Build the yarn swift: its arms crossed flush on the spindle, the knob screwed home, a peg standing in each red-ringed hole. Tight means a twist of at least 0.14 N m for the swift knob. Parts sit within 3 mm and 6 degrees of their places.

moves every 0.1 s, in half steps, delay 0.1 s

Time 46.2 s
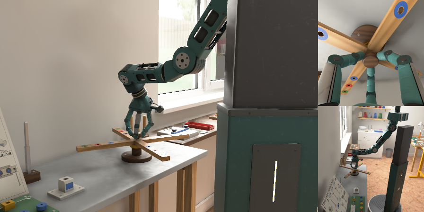C509 R476579556485599498409486461032t500475651i521512651m479512651e522504515

R500500498500618500500i492493496m510492495
R500500498500618500500i492493497m510492496
R498500498500620500500i492493497m510492496
R498500498500620500500i492493496m510492495
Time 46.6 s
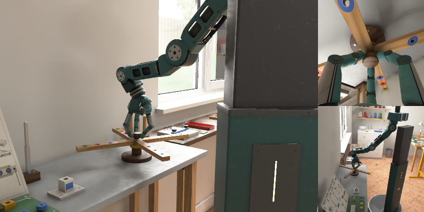C509 R476579556489599510412486544032t500475651i521512651m479512652e517499521

R498500500500620500500i492493497m510492495
R498500500500620500500i492493497m510492495
R498500500500620500500i492493497m510492495
R498500500500620502500i492493496m510492495
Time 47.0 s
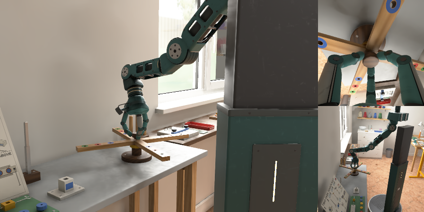C509 R476579556502599515477486596032t500475651i521512651m479512652e519498524

R498500502500620502500i492493496m510492495
R498500502500620500500i492493496m510492495
R498500502500620500500i492493497m510492495
R498500502500620500500i492493497m510492495
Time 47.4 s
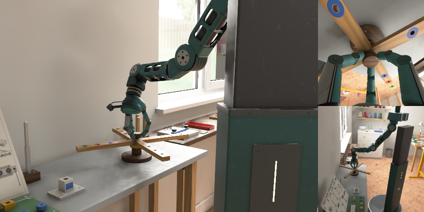C509 R476579556513599509559485579032t500475651i521512651m479512652e526504521

R500500502502620500500i492493497m510492495
R500500502502620500500i492493496m510492495
R500500502502618502500i492493496m510492495
R500500502502602502500t500507498i492493496m510492495
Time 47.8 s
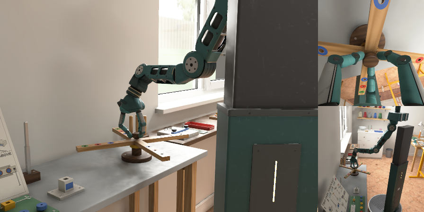C509 R477579556516599496599485505032t500475651i521512651m479512652e533509515

R500500502502574502500i492493496m510492495
R500500502500544500500i492493496m510492495
R500500502500520500500i492493496m510492494
Ri492493496m510492495
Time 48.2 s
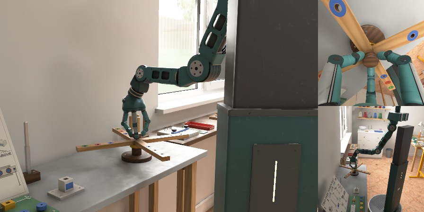C509 R477579556511599490586486451032t500475652i521512651m479512652e536512511

Ri492493496m510492494
Ri492493496m510492495
Rt500504499i496497499m505496498
Rt500501500i499500500m500500501
R500500500498488498500t500499500i501500500m499500500
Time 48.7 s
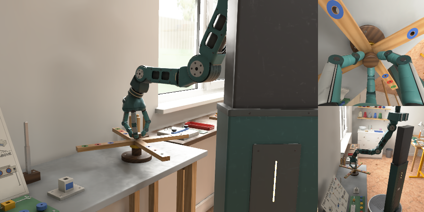C509 R477579556510599490585486449033t500475652i521512652m478513652e536512511

R500502500500470498500t500498500i501501500m499501500
R500502500500442500500t500498499i502501499m499501499
R500500498500410500500t500497500i502501500m499501500
R499500496502390500500t500499500m499501500
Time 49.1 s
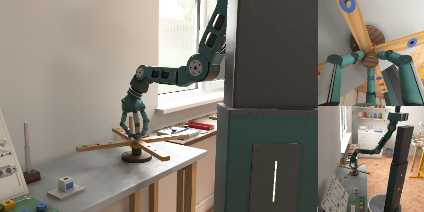C509 R477579556513599494596486476037t500472652i523513651m476514652e535511512

R501500496502382500500t500499500i502501500m498501500
R500500498500380502500t500499500i502501500
R500500500500378502500
R500500500500378502500t500499501i502501501m499501500
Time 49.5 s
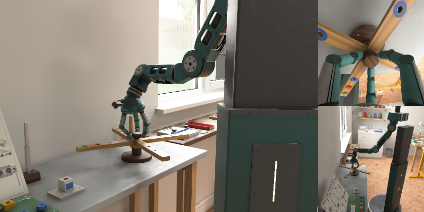C509 R477579556513599507581485557041t500471652i525514651m475515652e532508517

R502500500500380502500t500499501
R502500500500380502500
R502500500498380500500
R500500500498380500500
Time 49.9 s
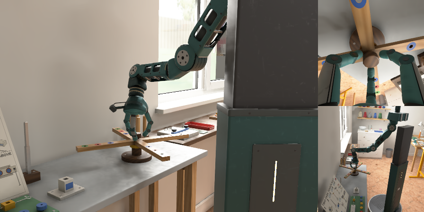C509 R477580556501599515508485599044t500470653i526515652m474515652e526503522

R500500500500380500500
R500500500500380500500
R500498500500380500500
R500500500500380498500
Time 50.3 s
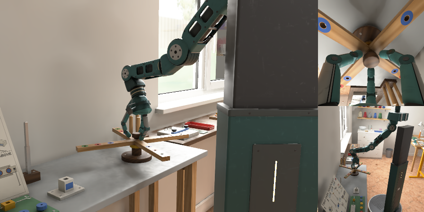C509 R477580556490599510429486569044t500470653i526515652m474515652e519498523

R500500500500380498500
R500500502500380500500
R500500502500380500500
R500500500500380500500
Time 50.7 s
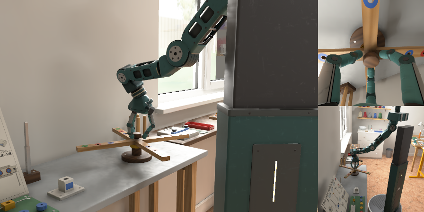C509 R477580556486599498401486490044t500470653i526515652m474515652e518500520

R500500500500380500500
R500500500502380500500
R498500500502380500500
R498500500500380500500
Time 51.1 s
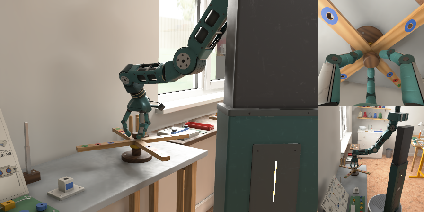C509 R476580556492599488445486418044t500470653i526515652m474515652e524506514

R500502500500380500500
R500500500500380500500
R500500498500382502500
R498500500500398502500
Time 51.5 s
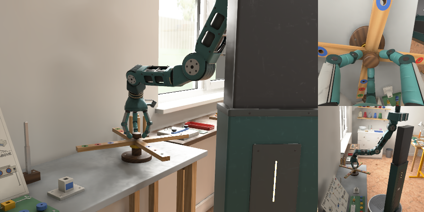C509 R476580556505599486527485405044t500470653i526515652m474515652e531510510

R500502500500426500500
R500500502500456500500
R502500502500480500500
hold
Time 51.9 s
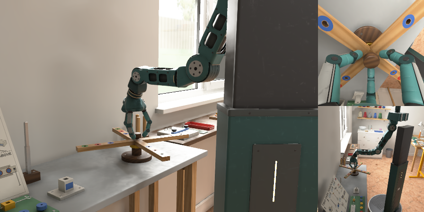C509 R476580556510599490568486428044t500470653i526515652m474515652e534512509

hold
R500500498
Rt500505500i496498500m504498500
hold
Rt500506500i496498500
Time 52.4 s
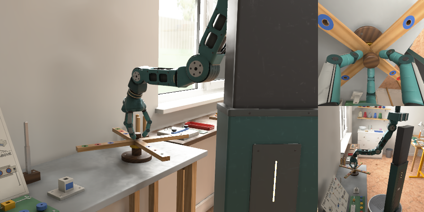C509 R476580556510599490568486429040t500472653i525514652m475514652e535512509

Rt500504500i496498500m504498500
R502500500500512500500t500505498i494497498m505497498
R502500500500530500500t500513494i484491492m515491493
R502500500500556500500t500520490i476486486m523487487
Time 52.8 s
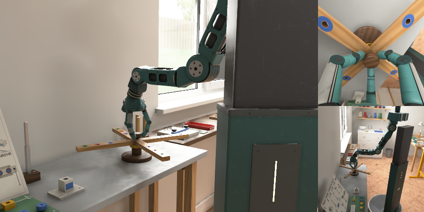C509 R476580556509599489564486424034t500475653i522513652m478513652e534512509

R502500500500588500500m523487487
R502498500500610500500t500521490i475486485m525485485
R502496498500618500500t500522489i474485484m527485483
R502496498500620500500m527484483
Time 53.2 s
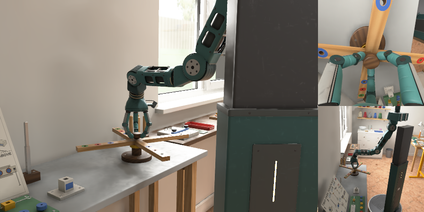C509 R477580556500599486505486401031t500477652i520512651m479512652e532510510

R502496498500620498500
R500496498500620498500
R500496498500622498500
R500496498500622500500
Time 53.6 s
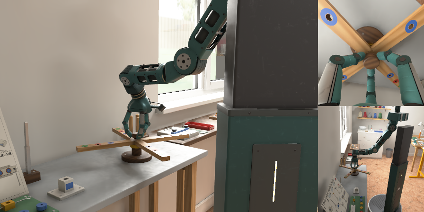C509 R477580556490599491427486433030t500477651i520512651m479512651e524506513

R500496498500620500500
R498496498498620500500
R498496498498620502500
R498496498500620502500
